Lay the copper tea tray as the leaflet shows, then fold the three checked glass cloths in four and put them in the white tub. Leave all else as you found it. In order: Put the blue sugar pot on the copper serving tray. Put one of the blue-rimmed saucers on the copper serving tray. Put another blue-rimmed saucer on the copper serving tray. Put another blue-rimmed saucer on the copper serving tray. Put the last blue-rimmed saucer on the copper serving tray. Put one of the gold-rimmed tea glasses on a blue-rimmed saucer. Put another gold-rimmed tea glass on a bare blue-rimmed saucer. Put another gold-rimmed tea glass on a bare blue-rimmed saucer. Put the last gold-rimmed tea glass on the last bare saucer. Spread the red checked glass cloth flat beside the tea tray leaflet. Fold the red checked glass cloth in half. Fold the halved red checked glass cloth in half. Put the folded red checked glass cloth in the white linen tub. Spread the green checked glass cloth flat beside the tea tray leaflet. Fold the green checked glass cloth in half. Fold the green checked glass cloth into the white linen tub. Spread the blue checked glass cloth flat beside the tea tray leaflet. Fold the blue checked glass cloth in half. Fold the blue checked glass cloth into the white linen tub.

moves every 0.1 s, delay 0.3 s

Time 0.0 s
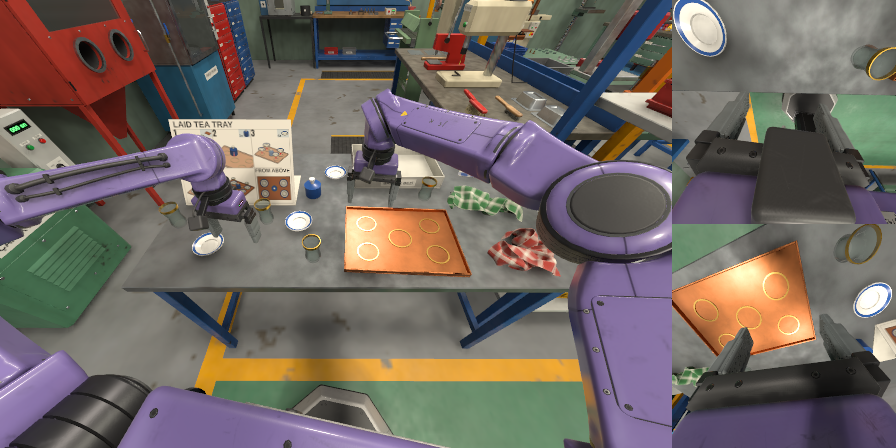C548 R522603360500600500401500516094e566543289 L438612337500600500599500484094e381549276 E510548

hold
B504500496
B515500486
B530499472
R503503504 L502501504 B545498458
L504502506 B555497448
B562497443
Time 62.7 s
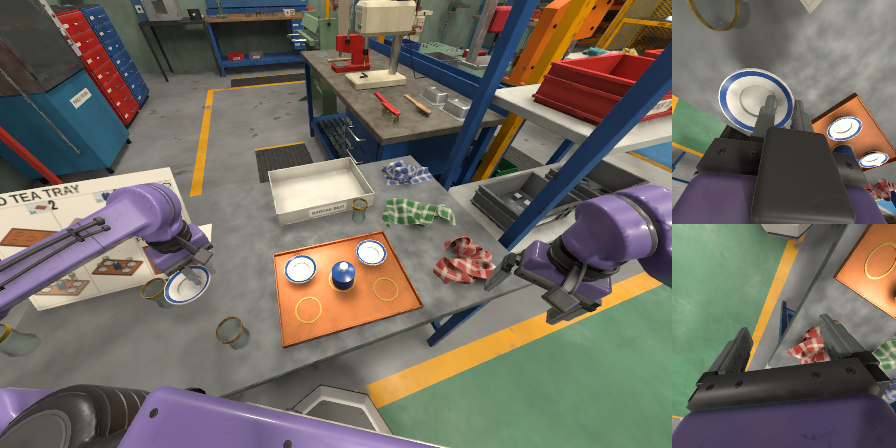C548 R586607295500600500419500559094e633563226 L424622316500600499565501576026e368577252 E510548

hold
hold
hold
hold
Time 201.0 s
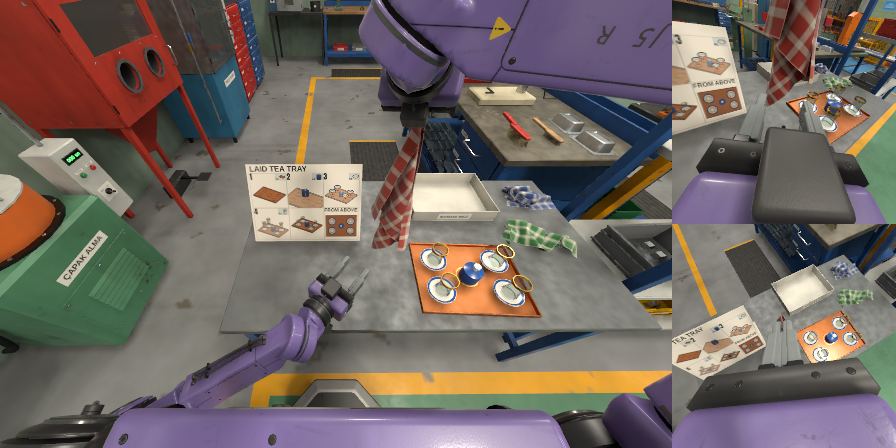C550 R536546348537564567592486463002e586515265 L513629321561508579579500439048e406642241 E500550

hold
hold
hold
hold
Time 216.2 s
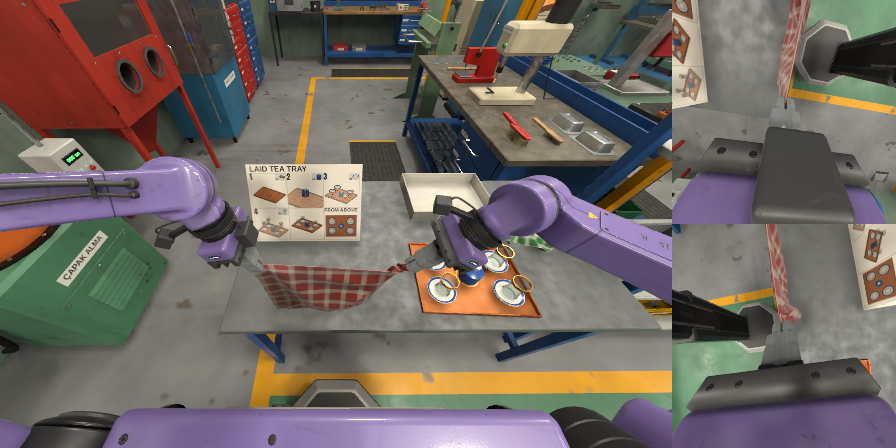C550 R538606308443582500499500600002e632569253 L459606307521598500501500400002e391524251 E500550

hold
R500500500499502500500
R500500500497504500500 Le495505502
R499500500495508499500 L499500500
R498500500492511499500 Le490510503
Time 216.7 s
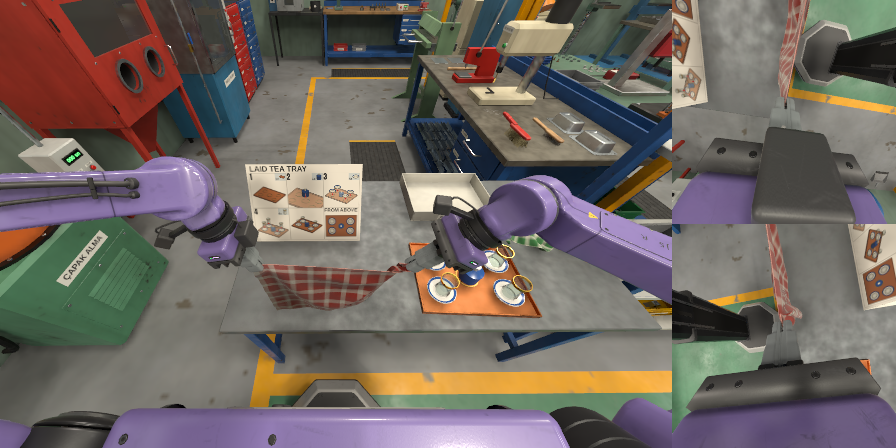C550 R538606308443582500499500600002e632569253 L459606307521598500501500400002e391524251 E500550

R497500500490515499500 L498500500
R497500500488518499500 L498500500e490512503
R497500500486521500500 L497500500e490511503
R497500500486522500500 Le490512503
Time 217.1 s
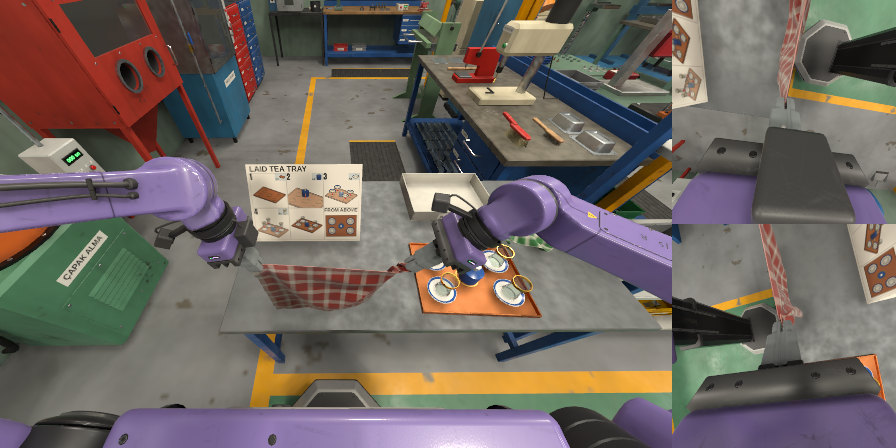C550 R538606308443582500507505600002e632568253 L459606307521598500501500400002e390525252 E500550

R496500500485522500500 L498500500
R496500500485522499500 L498500500e491510503
R496499500485522499500 L498500500e491511503
R496499500485522499500 L498500499e491511503
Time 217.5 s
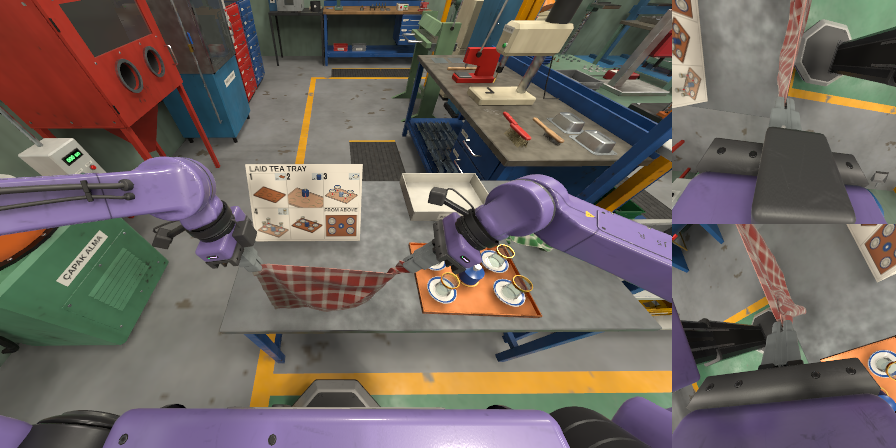C550 R537606308443582500524517596002e632568254 L458606307521598500501500400002e387528253 E500550

R496500500486522499500 L497500499e491511502
R496500499486522499500 Le492511502
R497500499486522499500 L498499500
R497500499485522500500 L498500500e493511503
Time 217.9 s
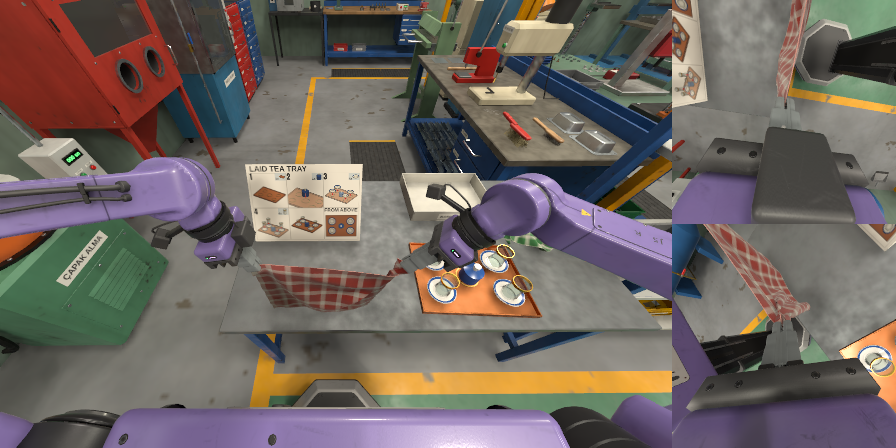C550 R536606308444583500548532582002e631567255 L458606307521598500501500400002e385531253 E500550

R496500500485522500500 Le493511503
R496500500485522500500 L497500500
R496500500486522499500 Le493511502
R496499500486522499500 L497500500
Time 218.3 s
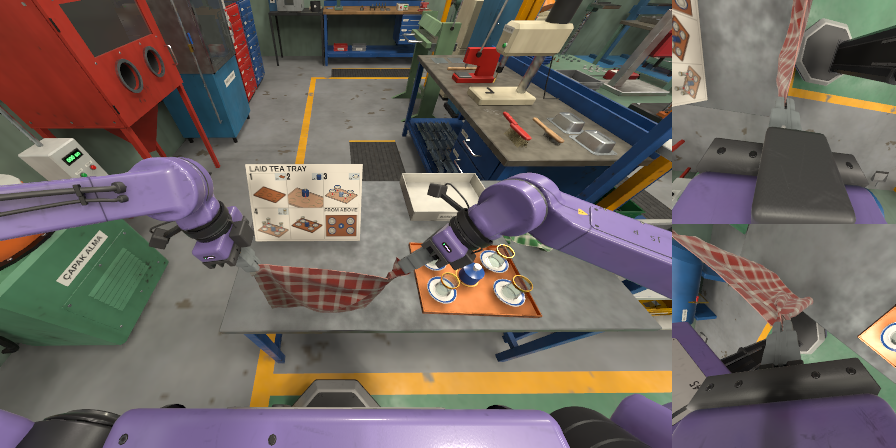C550 R535606308445584500565542564002e631566256 L457606307521598500501500400002e383534254 E500550

R497499500486522499500 Le493511503
R496500500485522499500 L498500500
R497500500485522499500 L498500500e493512503
R496500500485522499500 L497500500e494511502
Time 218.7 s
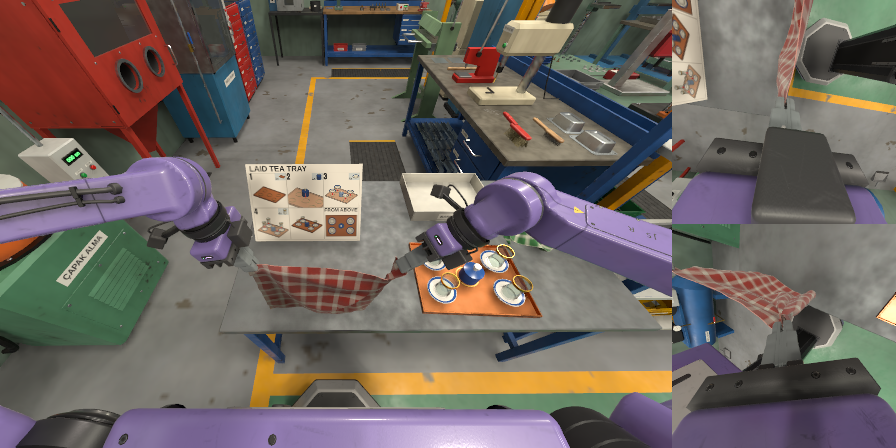C550 R533606308446584500577549541002e630564257 L456606307521598500501500400002e381537254 E500550

R496500500486523499500 L497500500e494512502
R497500500487522499500 L497500500e494511501
R498500500491516499500
hold
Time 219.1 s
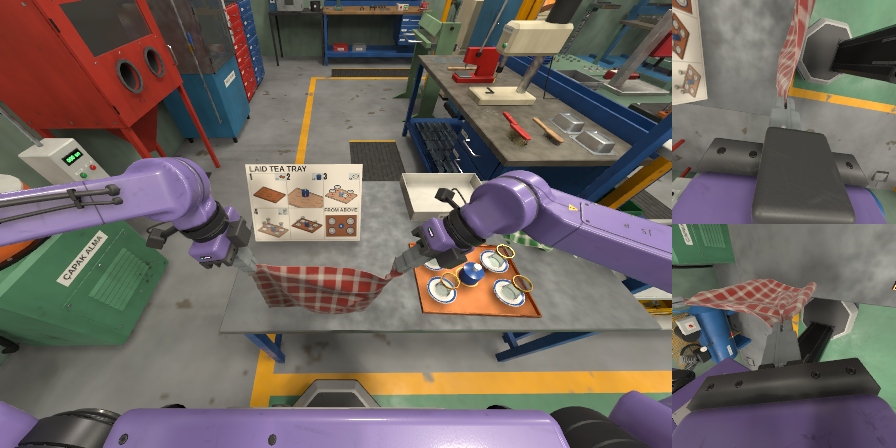C550 R532606308447585499584553514002e629563259 L455606307521598500501500400002e379541255 E500550

L499499500
R500500500499502500500
hold
hold
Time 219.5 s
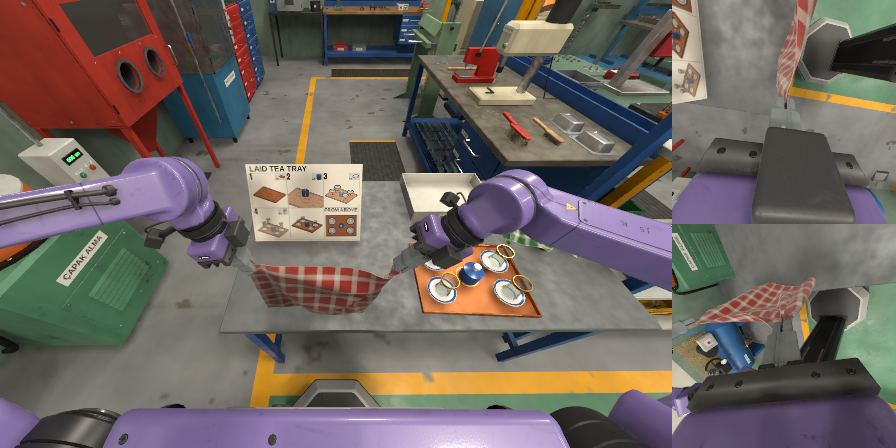C550 R532606308448585500585552495002e629562260 L455606307521598500501500400002e378543256 E500550

hold
hold
hold
R499500500496507499500 L499500500
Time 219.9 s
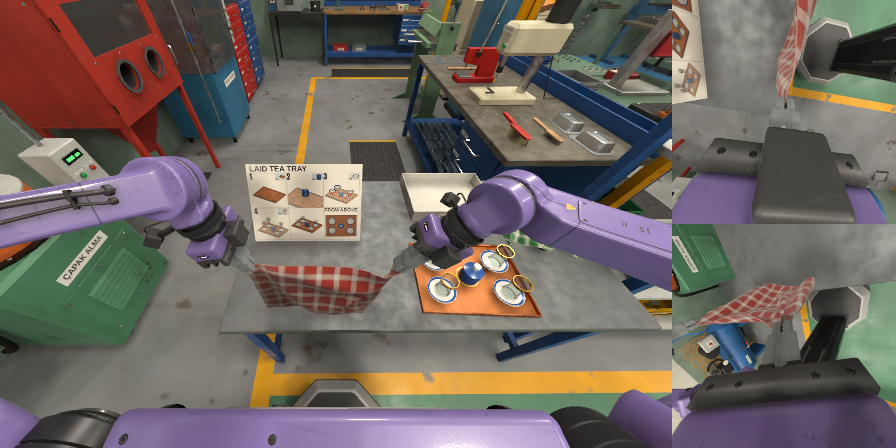C550 R532606308448585500585552494002e629562260 L455606307521598500501500400002e377543255 E500550

R498500500493513499500 L497500500e496507500
R497500500490519498500 L496500499e494511500
R497500500489522498500 L495500499e493513500
R497499500488523498500 L495501500
R497499500488524498500 L495500500
R497500500488524498500 L495500500
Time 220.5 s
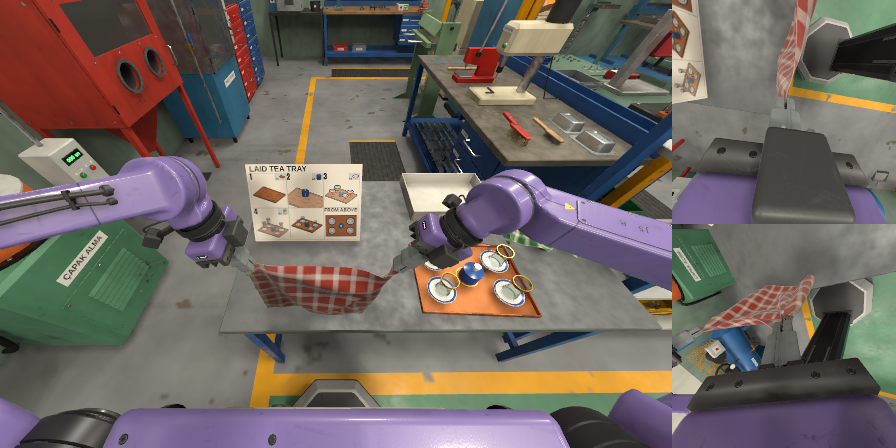C550 R531606308449586501585551483002e629562260 L454606307521598500501500400002e377545255 E500550

R497500500488524498500 L495500500
R497500500488523498500 L495500500
R497500500488523498500 L495500500
R497500500488523497500 L495500500
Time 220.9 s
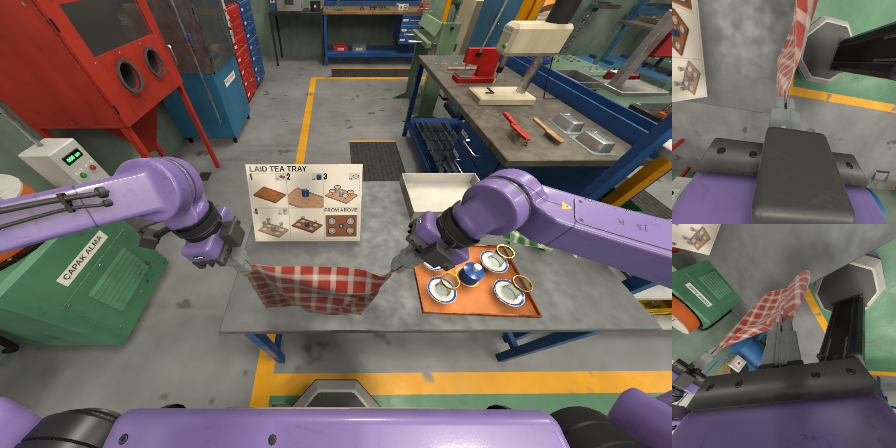C550 R530606308451587502578545458002e628560261 L453606307521598500501500400002e375547255 E500550

R497500500488524497500 L495500500e496508498
R497499500488524497500 L495500500e495511499
R497500500488524498500 L495500500e494513499
R497500500488523498500 L494500500
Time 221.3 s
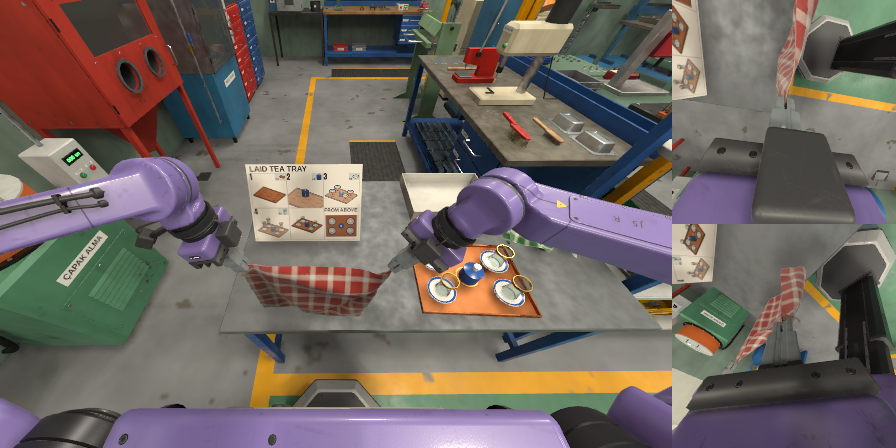C550 R529606308454589503566537435002e627558263 L451606307521598500501500400002e374549254 E500550

R497500499488523498500 L495500500
R497500499488523498500 L495500499
R497499499488524498500 L495500499
R497500500488524498500 L495500499
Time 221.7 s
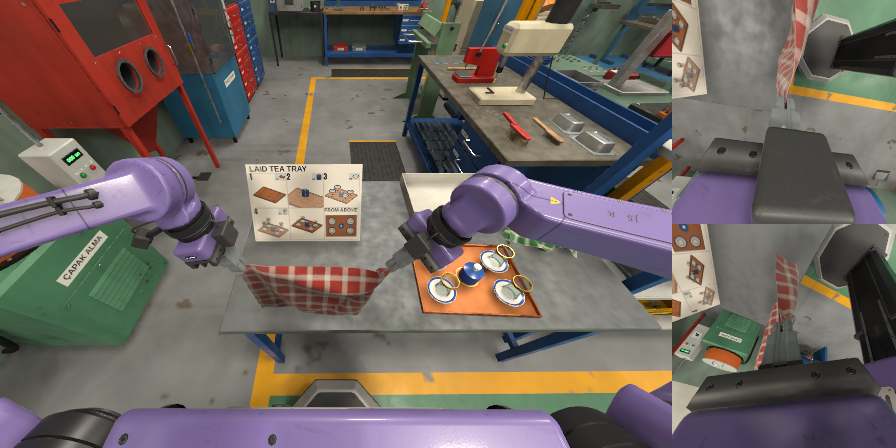C550 R529606308457590503549526417002e625556265 L450606307521598500501500400002e373552254 E500550

R497499500488523498500 L495500500
R497500500489521498500 L495500500
R498500499490519498500 L496500500
R499500499492515498500 L497499500
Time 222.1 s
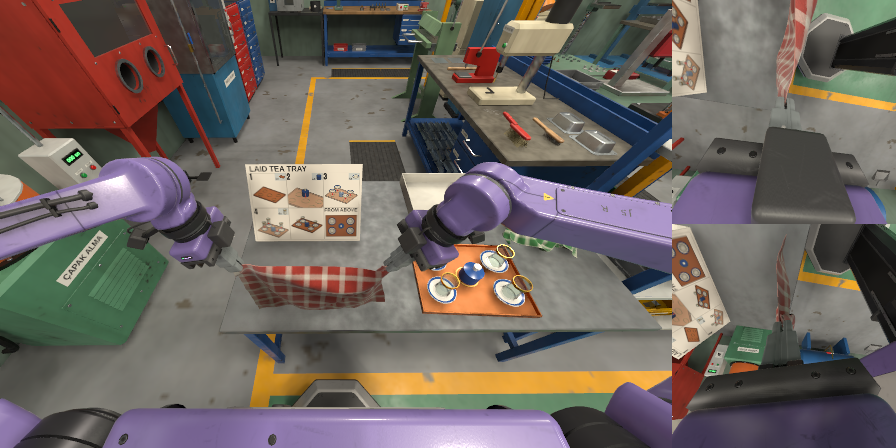C550 R528606308460591502528514405002e623553267 L448606307521598500501500400002e372553253 E500550

R499500499494511499500 L498499500
R499500500497507499500
hold
hold
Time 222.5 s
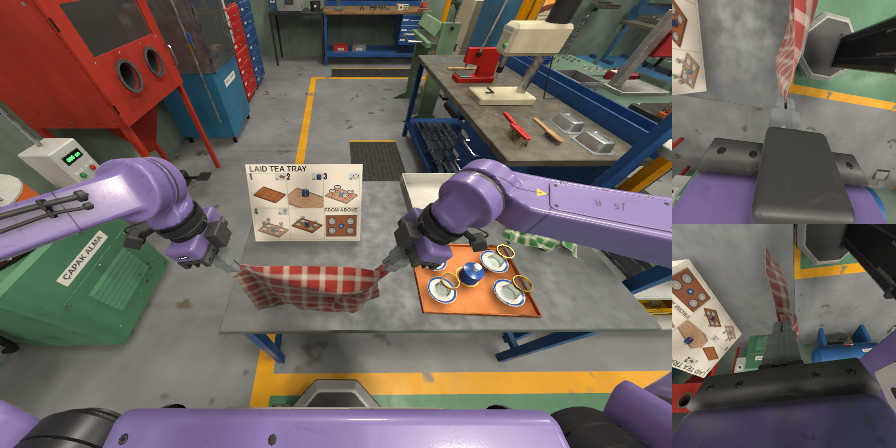C550 R527606308462592500508503400002e622551268 L447606307521598500501500400002e372555252 E500550

hold
hold
hold
hold
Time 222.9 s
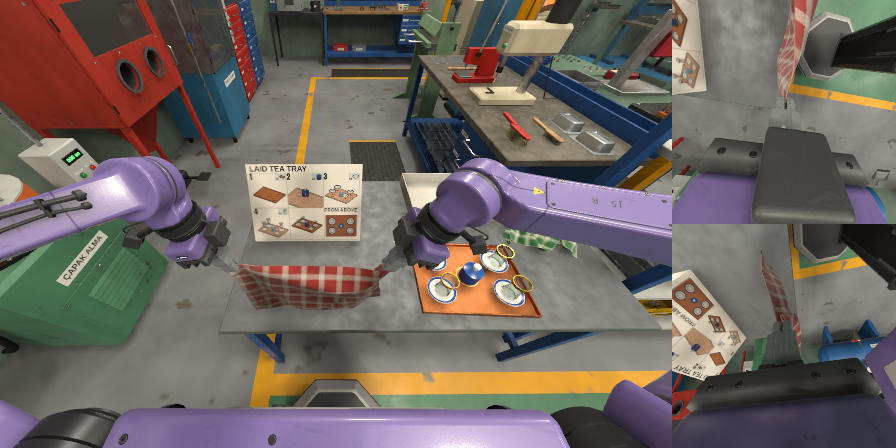C550 R527606308463593500502500400002e621551269 L447606307521598500501500400002e371555252 E500550

hold
hold
hold
hold
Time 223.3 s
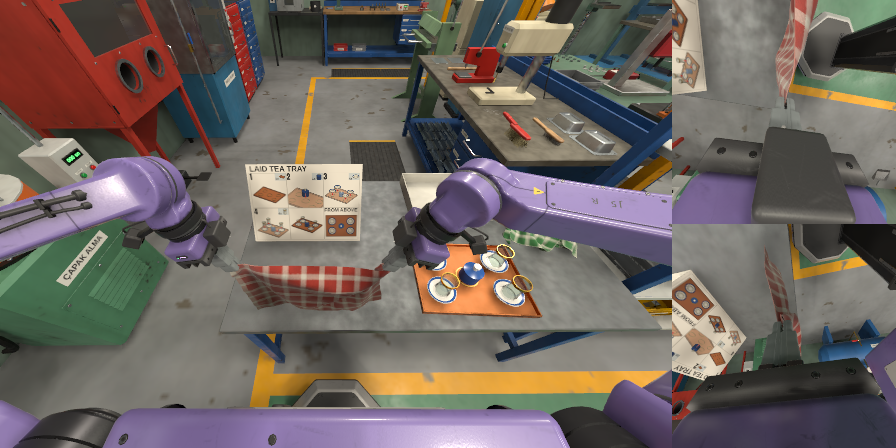C550 R527606308463593500502500400002e621551269 L446606307521598500501500400002e371555252 E500550

hold
hold
hold
hold
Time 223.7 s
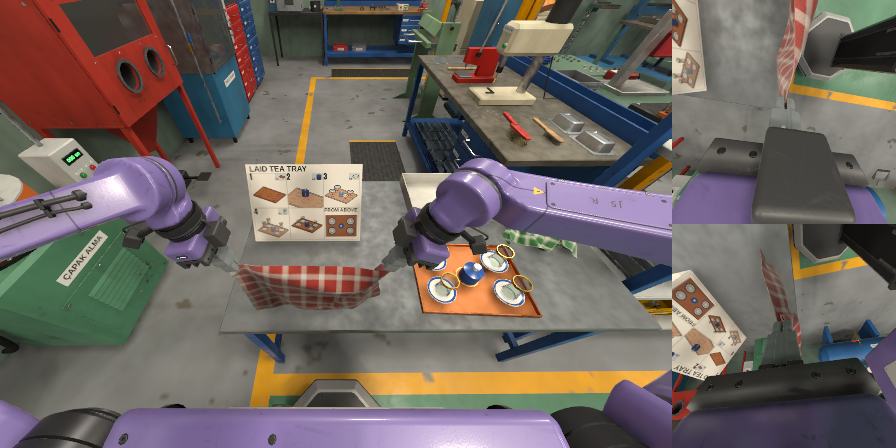C550 R527606308463593500502500400002e621551269 L447606307521598500501500400002e371555252 E500550

hold
hold
hold
R501499500 L499500500
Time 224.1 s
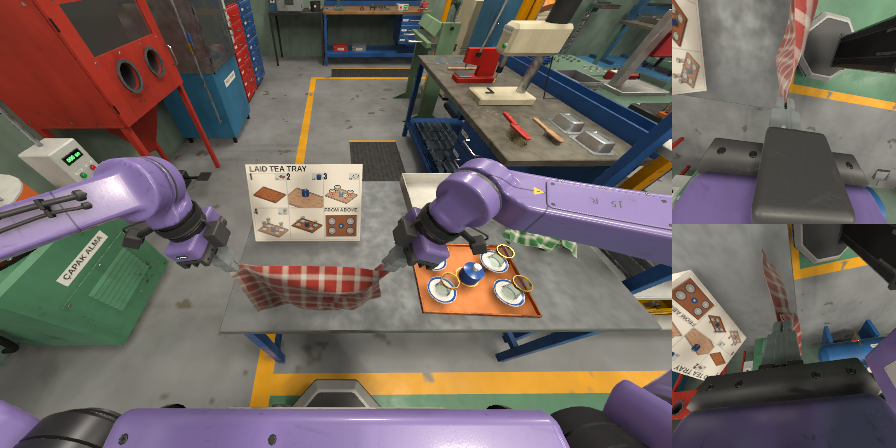C550 R527606308463593500502500400002e621551269 L447606307521598500501500400002e371555252 E500550

R502499500 L497499500
R503498500 L495499500
R505498499 L493498500
R506497499 L491497499
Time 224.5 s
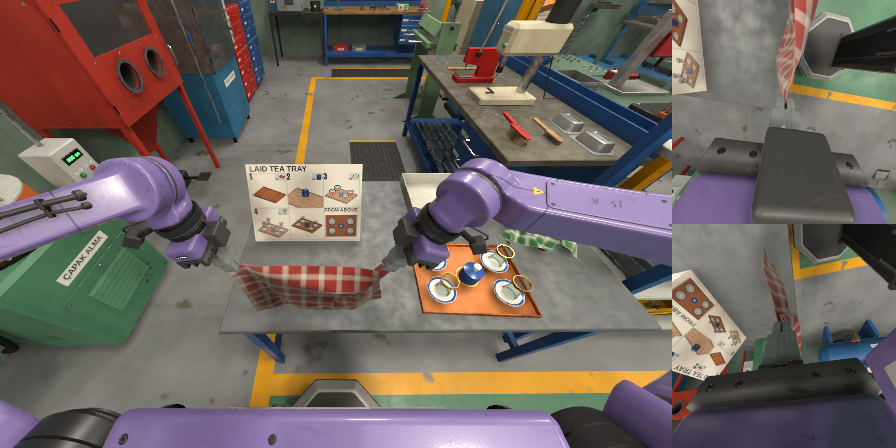C550 R527606308463593500502500400002e621551269 L446606307521598500501500400002e371555252 E500550

R507496499 L490496499
R508496500 L489496499e495514495
R508496500 L488496500e495514495
R508496500 L488496500e496514496
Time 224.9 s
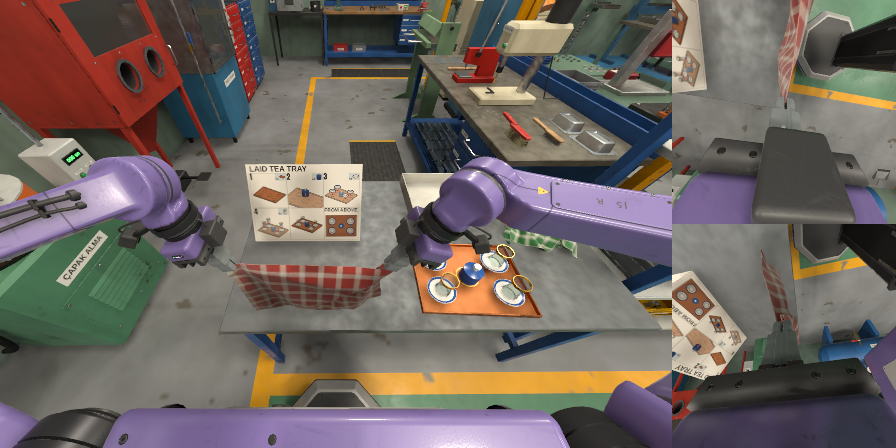C550 R528606308463593500502500400002e622551268 L445606307521598500501500400002e371556251 E500550

R507496500 L489496500
R506497500 L491497500
R505498500 L493498500
hold
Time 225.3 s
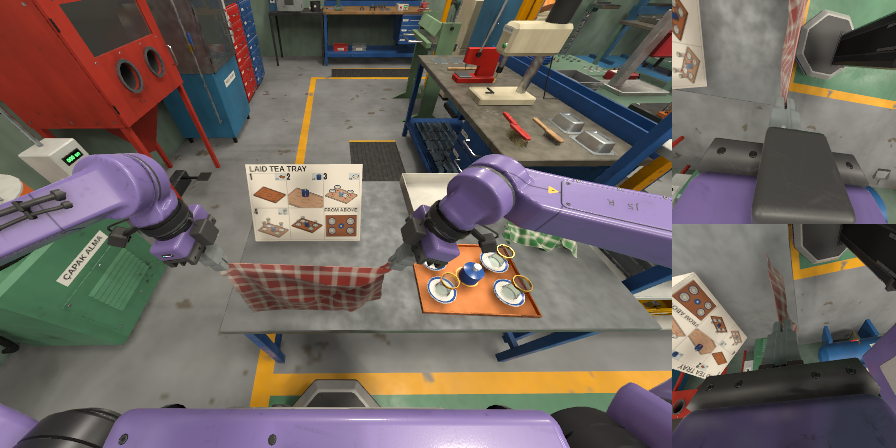C550 R530604308462593500502500400002e623552266 L441605307521598500501500400002e369560249 E500550

hold
hold
hold
hold
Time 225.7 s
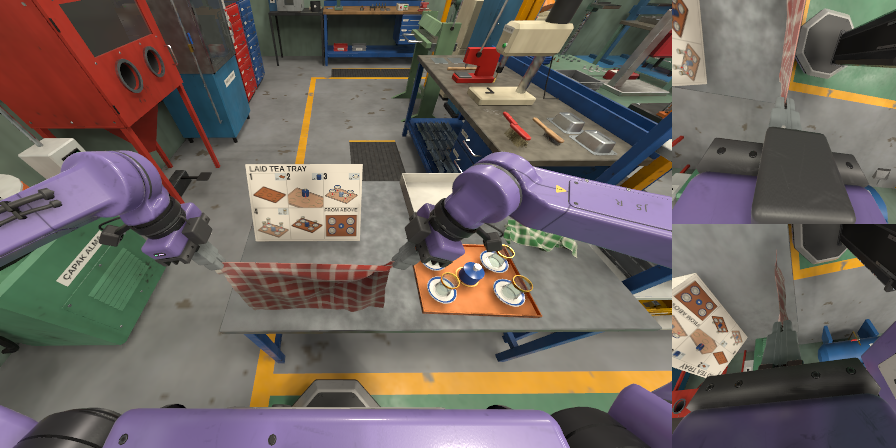C550 R531604308462592500502500400002e624553265 L439604306522598500501500400002e369562248 E500550

hold
hold
hold
hold
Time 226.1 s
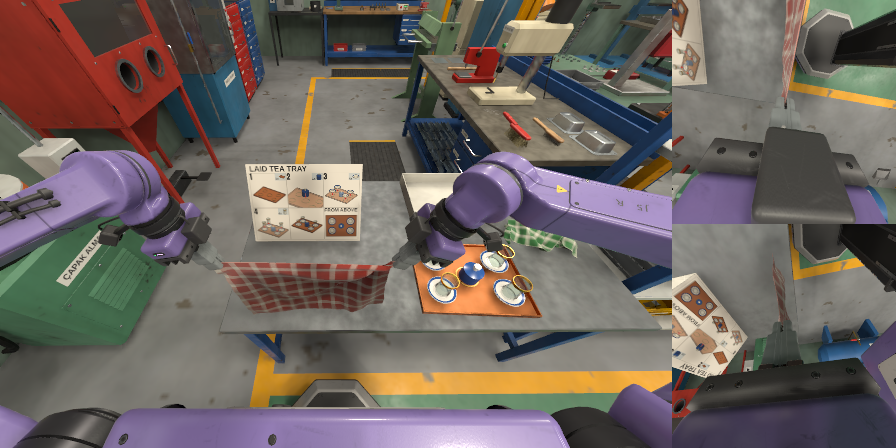C550 R531604308462592500502500400002e624553264 L439604306522598500501500400002e369562248 E500550

hold
hold
hold
hold
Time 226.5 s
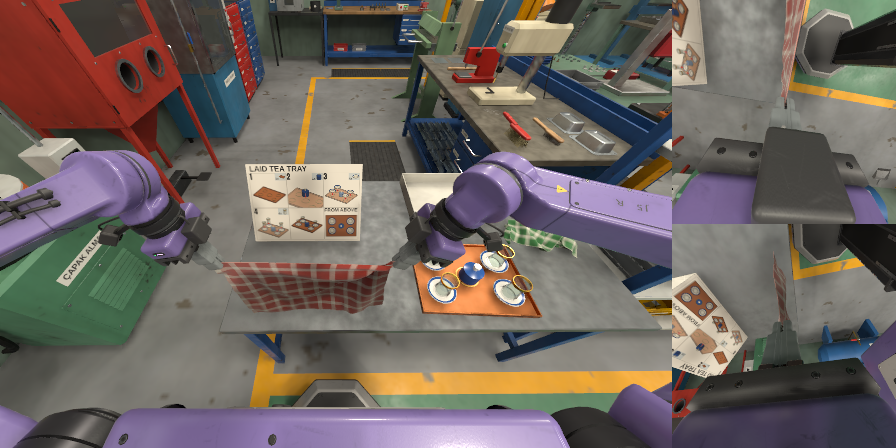C550 R531604308462592500502500400002e624553265 L439604306522598500501500400002e369562248 E500550

hold
hold
hold
hold
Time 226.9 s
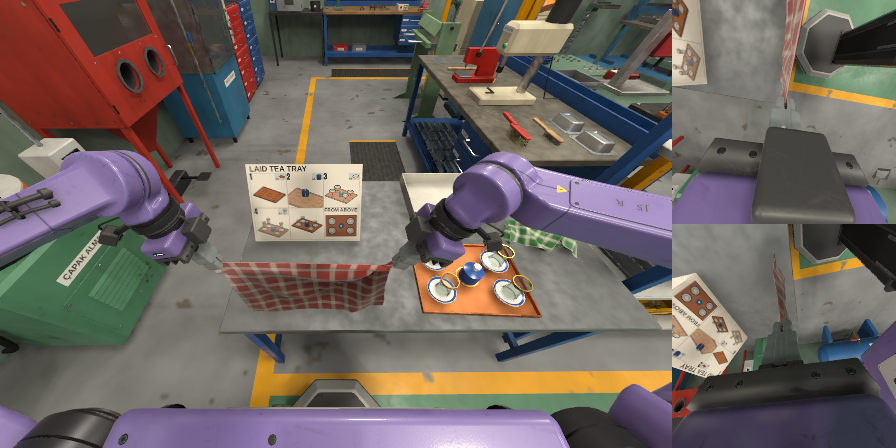C550 R531604308462592500502500400002e624553265 L439604306522598500501500400002e369562248 E500550

hold
R501500500501497499500
R501500500503493500500
R501500500506487500500
R501500500509483501500
R501500500511479501500
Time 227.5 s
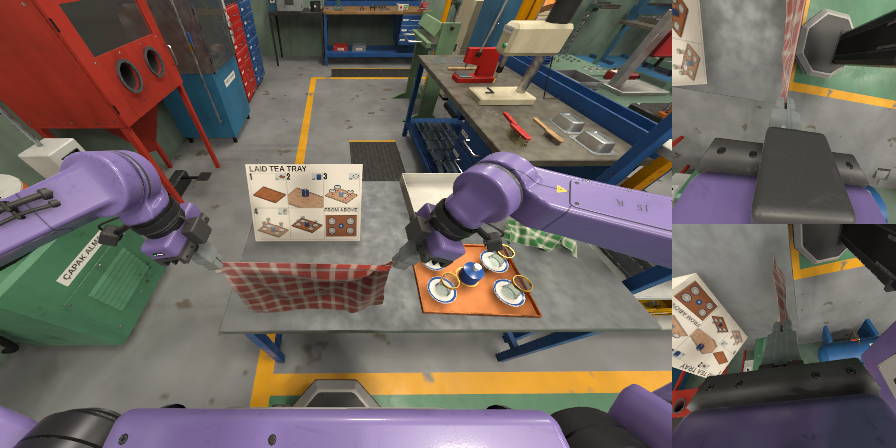C550 R531604308462592500502501400002e624553265 L439604306522598500501500400002e369562248 E500550

R501500500511478502500
R501500500512477502500
R501500501512477502500
R501500501512476501500
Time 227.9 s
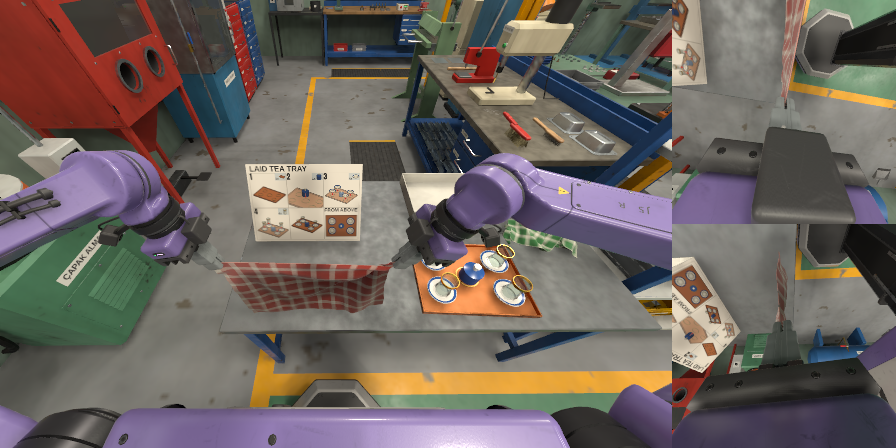C550 R531604308461592501516508402002e625554264 L439604306522598500501500400002e369562248 E500550

R500500500512476501500
R500500500512476501500
R500500500512477502500
R501500500512477502500 L500500500
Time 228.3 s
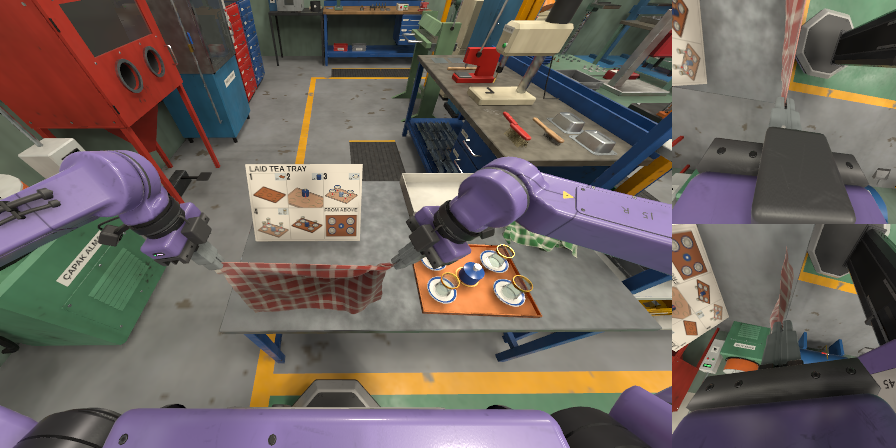C550 R531604308458591502538520410002e626556263 L439604306522598500501500400002e369562248 E500550

R501500500512476502500
R501500500512476502500
R500499500512476502500
R500499500513477502500
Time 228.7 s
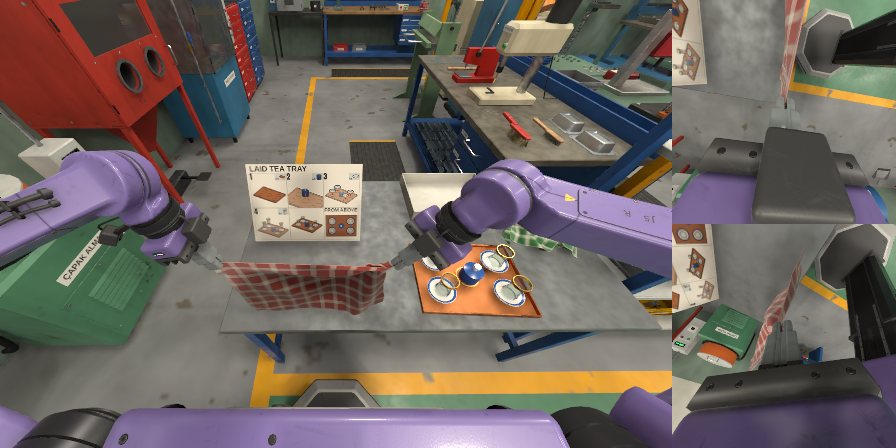C550 R531604308455589503557531424002e627557262 L439604306522598500501500400002e369562248 E500550

R500499500513477502500
R500500499513477502500
R500500499512476502500
R500500499512476502500
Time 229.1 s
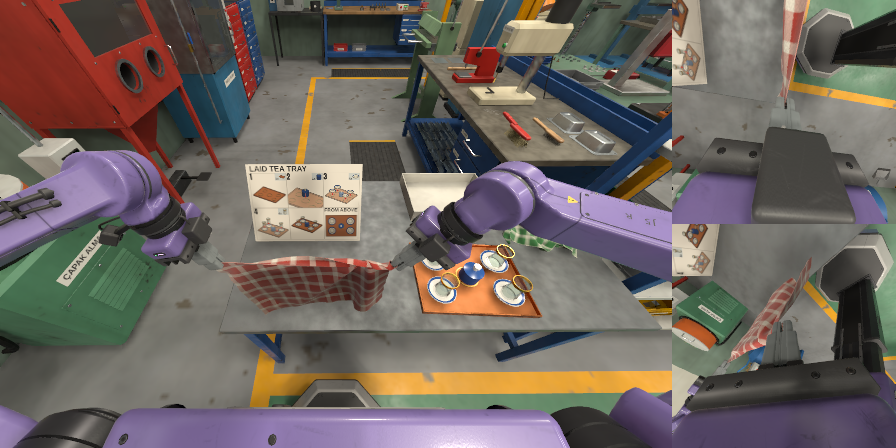C550 R531604308452588502572541444002e627558261 L439604306521598500501500400002e369562248 E500550

R500500500512476502500
R500500500512476502500
R500500500512477501500
R500500499513477501500
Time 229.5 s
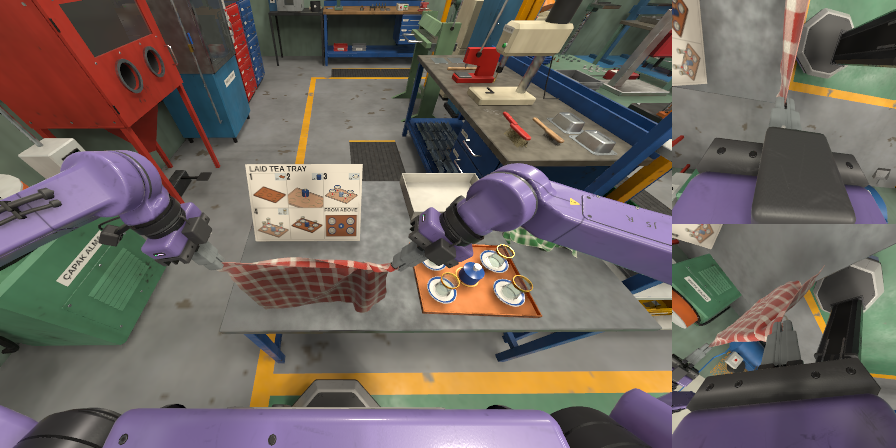C550 R531604308449586502582548468002e628560260 L439604306521598500501500400002e369562248 E500550

R501500499513477501500
R501500500513477500500
R501499500514477500500
R502499500514477500500 L499500500
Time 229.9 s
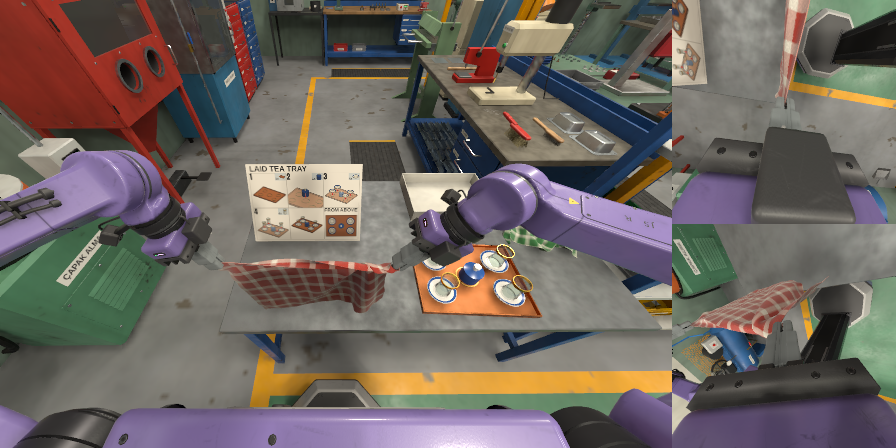C550 R530604308448585500585552495002e628561260 L439604306521598500501500400002e369562248 E500550

R502500500514477500500 L498500500
R502500500514477500500
R502500500514478499500
R502500500514478499500 L498500500
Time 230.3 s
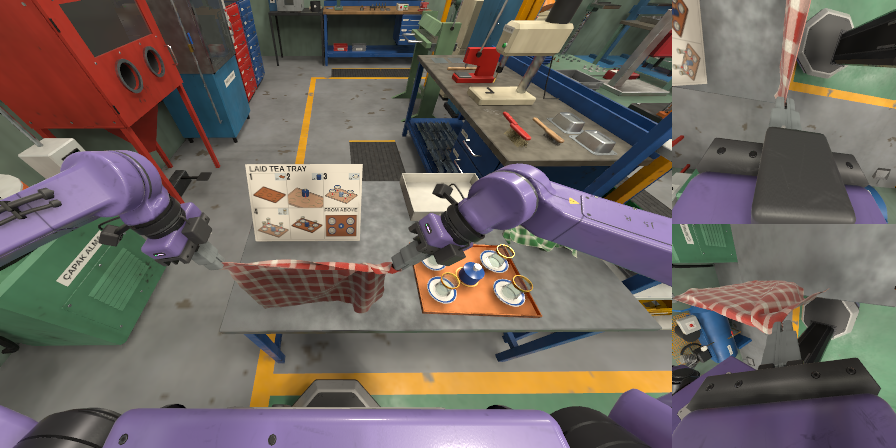C550 R531604308447585499583552518002e628561260 L439604306521598500501500400002e369562248 E500550

R502500500514478499500
R502500500514477500500 L498500501
R502499500514477500500
R502499500514477500500 L498499500
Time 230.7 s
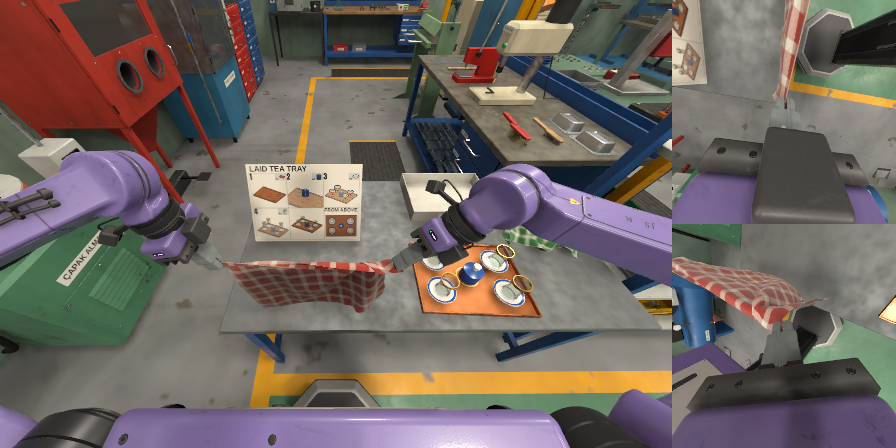C550 R531604308447585499575547546002e629561260 L439604306521598500501500400002e368562248 E500550

R502499500514478500500
R502500500515478500500 L498500500
R502500500515478500500 L498500500
R502500500515477500500
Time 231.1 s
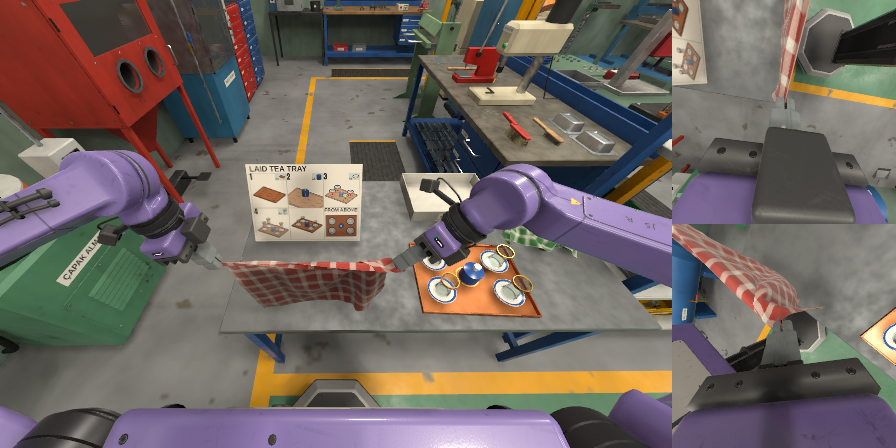C550 R531604308447585499561539568002e629562260 L439604307521598500501500400002e368562248 E500550

R502500500514477499500
R502500500514477499500 L498500500
R502500500514477499500
R502499500514477499500
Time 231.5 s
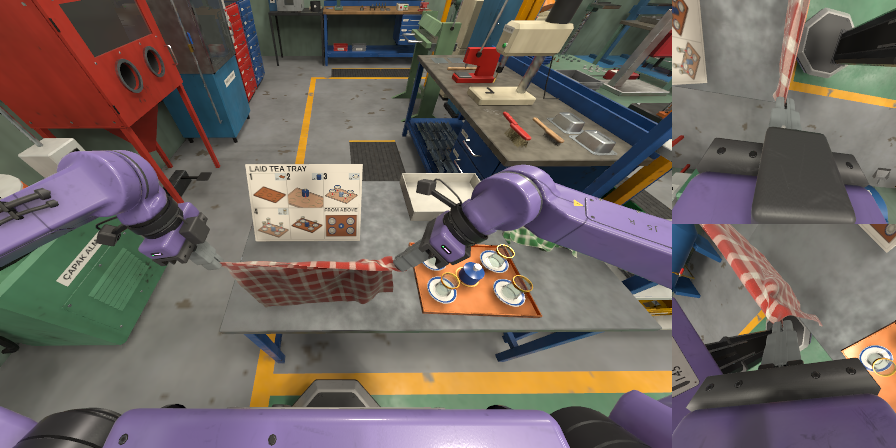C550 R532604308447584500544528585002e629562259 L438604307521598500501500400002e368563248 E500550

R502499500514478499500 L498500500
R502499500512481499500
R502500500510485499500
R502500500506490500500
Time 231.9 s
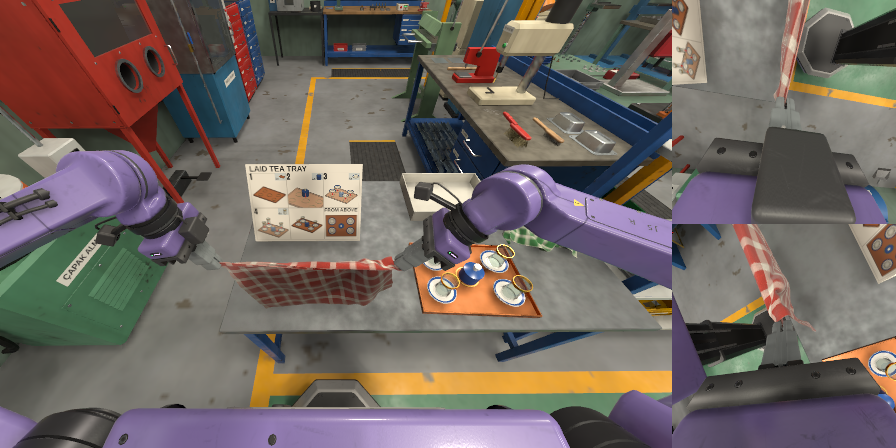C550 R532604308447585499523515596002e629562259 L438604306521598500501500400002e368563247 E500550

hold
hold
hold
R501500500500499499500
